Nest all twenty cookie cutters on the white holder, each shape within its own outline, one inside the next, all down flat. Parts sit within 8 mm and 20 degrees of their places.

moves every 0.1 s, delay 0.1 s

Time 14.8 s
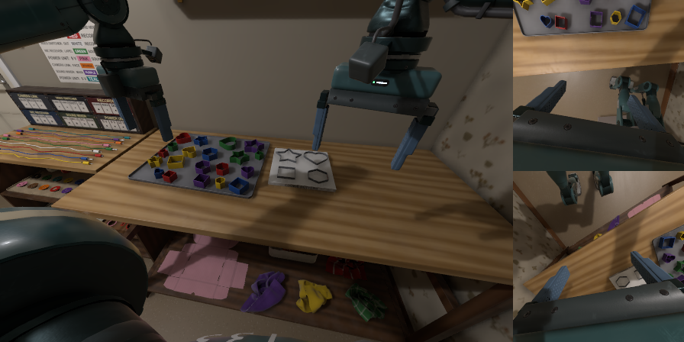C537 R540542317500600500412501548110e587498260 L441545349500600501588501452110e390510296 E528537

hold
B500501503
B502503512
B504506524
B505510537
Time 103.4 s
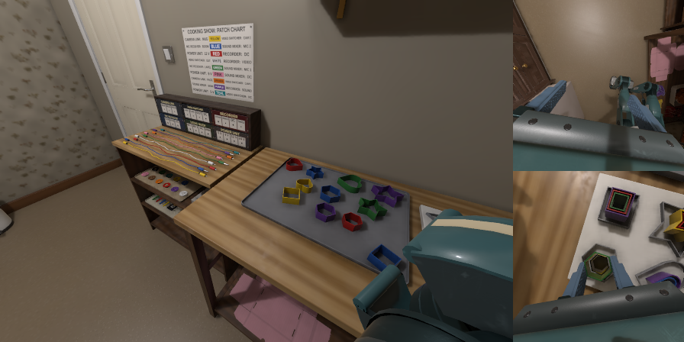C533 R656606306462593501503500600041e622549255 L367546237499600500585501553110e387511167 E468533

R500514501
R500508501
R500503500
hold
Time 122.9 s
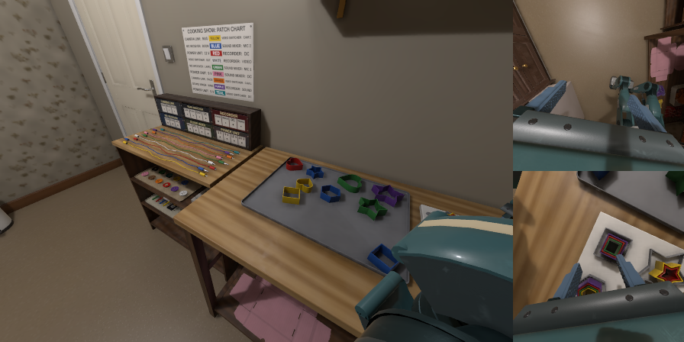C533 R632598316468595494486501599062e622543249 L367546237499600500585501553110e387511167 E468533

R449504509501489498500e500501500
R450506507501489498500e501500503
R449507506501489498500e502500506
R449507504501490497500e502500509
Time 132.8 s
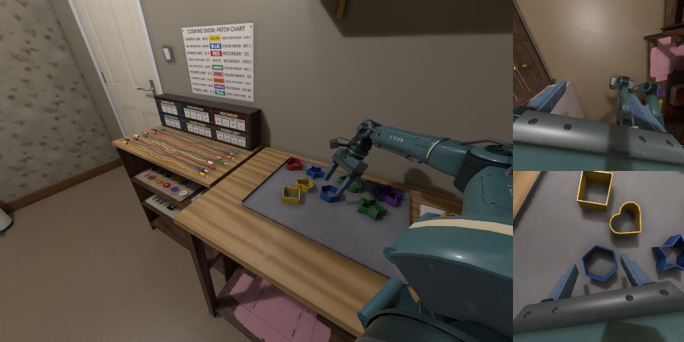C533 R568605386464593492479500598076e601545317 L367546237499600500585501553110e387511167 E468533

R500513499
R500517500500500501500
R500518501
R500513500
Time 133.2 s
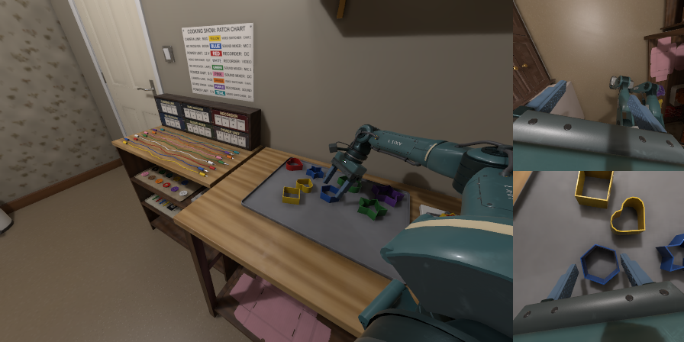C533 R568612386463592492479500598076e601546318 L367546237499600500585501553110e387511167 E468533

R500506500
R500502500
hold
hold
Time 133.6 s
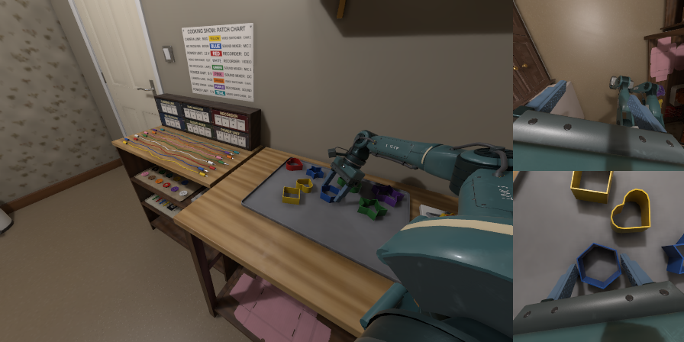C533 R568614386463592492479500598076e600546318 L367546237499600500585501553110e387511167 E468533

R500500500500500500481
hold
hold
hold
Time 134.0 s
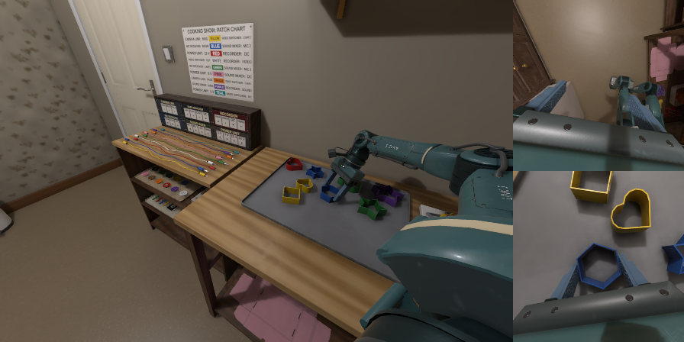C533 R568614386463592492479500598065e600546318 L367546237499600500585501553110e387511167 E468533

hold
hold
R500490500
R502479499
R508471493
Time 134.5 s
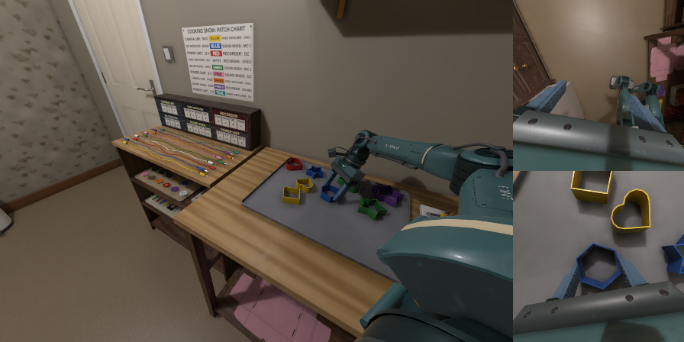C533 R569610386463592492479500598065e601545317 L367546237499600500585501553110e387511167 E468533

R515469486
R526475477499501500500
R533483470499502500500
R537490467500502500500
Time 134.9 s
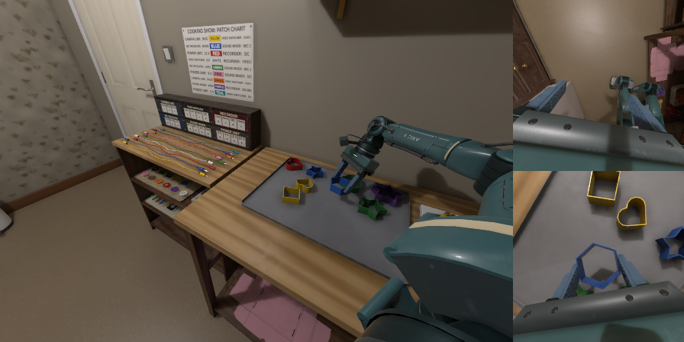C533 R577599378463593492480500598065e610543306 L367546237499600500585501553110e387511167 E468533

R538493466500502500500e522502462 Le500500500
R538495465499503500500
R537496466499503501500
R539497466499503500500
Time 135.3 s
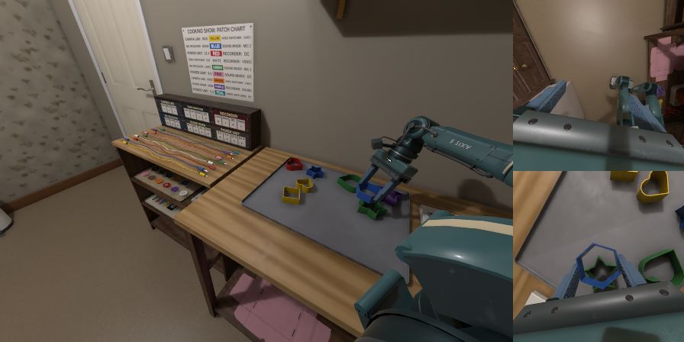C533 R593596363463593494484500599065e618544290 L367546237499600500585501553110e387511167 E468533

R539498466500503500500
R538499466500503500500e508502465
R538499466500503500500e506504468
R538500466500503500500e505501470
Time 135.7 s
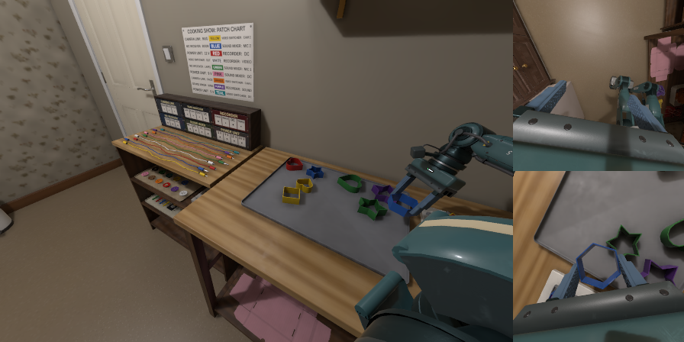C533 R610595348462593496489500599065e622544274 L367546237499600500585501553110e387511167 E468533

R539501466499503500500e502500472
R539502466499504499500e501502473
R538502466500503499500
R539503466500503500500
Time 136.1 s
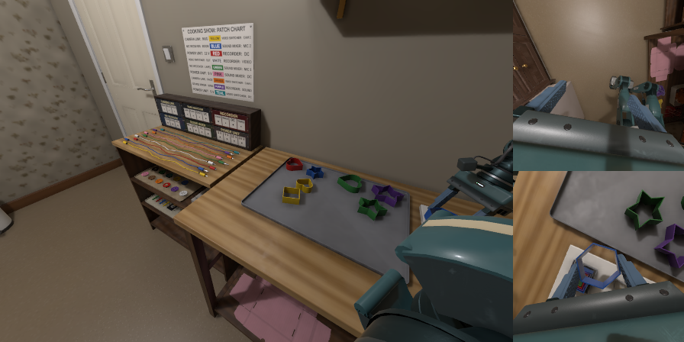C533 R627596333463593498494500600065e623545262 L367546237499600500585501553110e387511167 E468533

R538504466500503500500
R538505466500503499500
R538506466499503499500
R534506469499504500500e499503493
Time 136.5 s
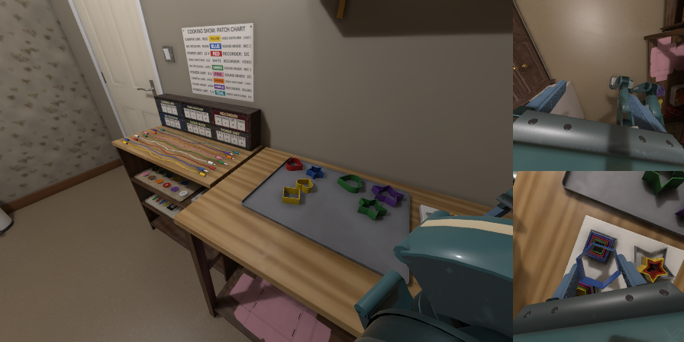C533 R644597318463593499499500600065e623544256 L367546237499600500585501553110e387511167 E468533

R529507474500503500500
R523507481500502499500
R516505486500502499500
R508503493
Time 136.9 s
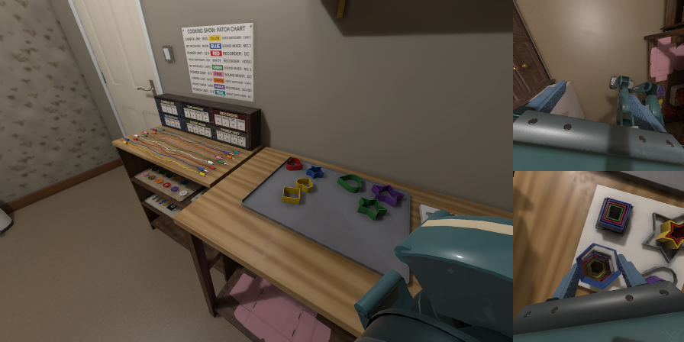C533 R656600307463593501504500600065e622545255 L367546237499600500585501553110e387511167 E468533

hold
R500500500
hold
hold
R499501500500500501500
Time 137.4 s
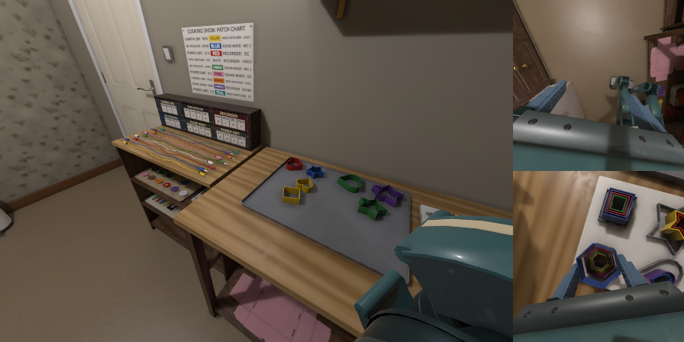C533 R657600306463593501504500600065e622545255 L367546237499600500585501553110e387511167 E468533

R498502500
R498503500
R499504500
R500507500
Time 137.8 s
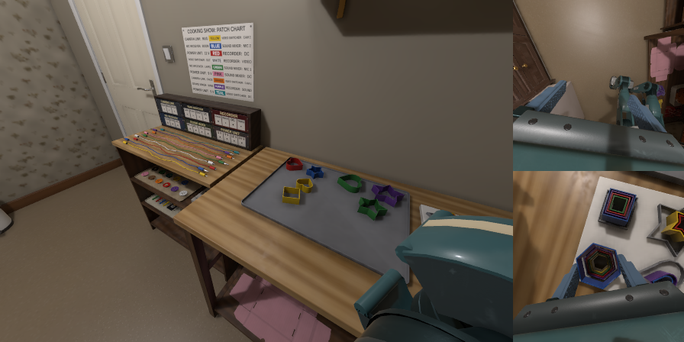C533 R656602306462592501504500600065e622545254 L367546237499600500585501553110e387511167 E468533

R500511500
R500516501
R500518501
R500513500
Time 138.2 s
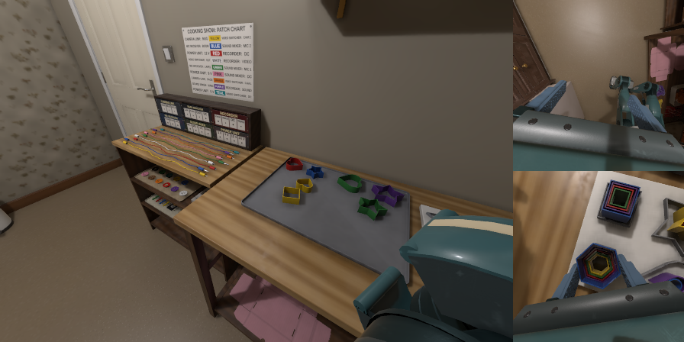C533 R656608307462592501504500600065e622548255 L367546237499600500585501553110e387511167 E468533

R500508500
hold
hold
hold
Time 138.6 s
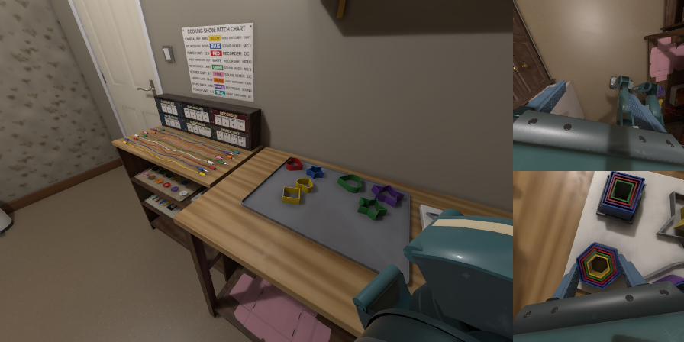C533 R656610306462592501504500600065e622549255 L367546237499600500585501553110e387511167 E468533

R500500500500500500510
R500500500500500500509
hold
hold
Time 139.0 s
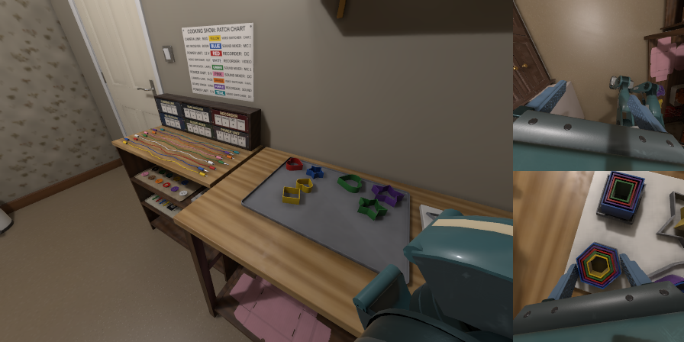C533 R656610307462593501504500600074e622549255 L367546237499600500585501553110e387511167 E468533

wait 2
R500490500
R499480502
R489478513500504501500
R478482526500509501500e500498498
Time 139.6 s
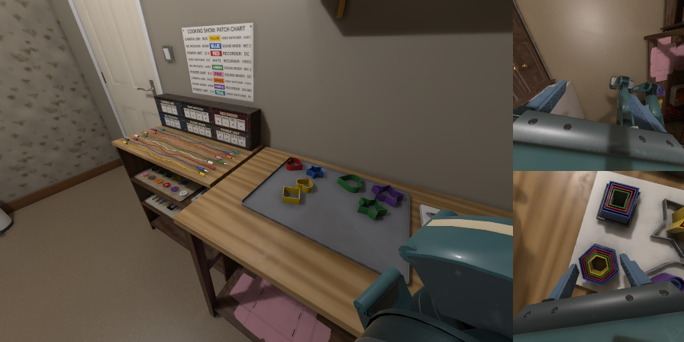C533 R654603309462592502506500600074e622546255 L367546237499600500585501553110e387511167 E468533

R470487535500514500500e500502497
R467492539500518500508
R466494541500520501500
R467496541500520501500
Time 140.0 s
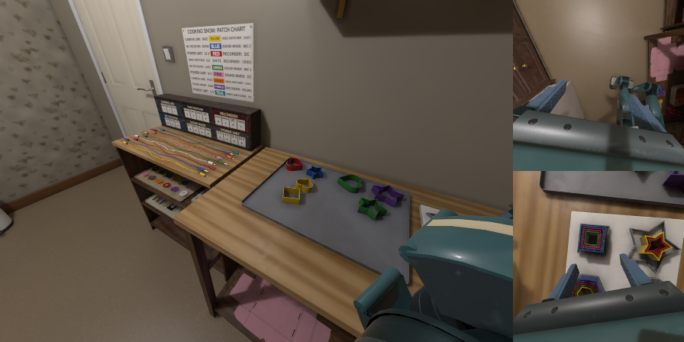C533 R639599328464592513534500594074e622546255 L367546237499600500585501553110e387511167 E468533

R467497541499519500500e501500510
R467498541500519500500e501502512
R467499541500520500500e501499514
R467499540500520501500e501497518
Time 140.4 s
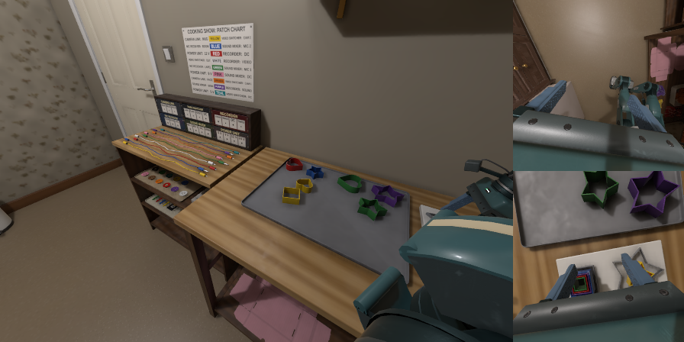C533 R626599344469593521557500582082e623546260 L367546237499600500585501553110e387511167 E468533

R467499540500520501500e500498519
R467500540500520500500
R467501540500519500500
R468501540500519500500
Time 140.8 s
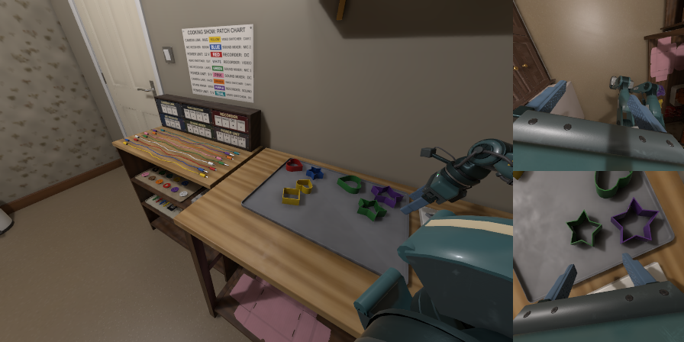C533 R610600363477593530580501559082e623544270 L367547237499600500585501553110e387512167 E468533

R468501540500520500500e496498533
R467502540500520500500
R467502540500520500500
R468502540500520500500
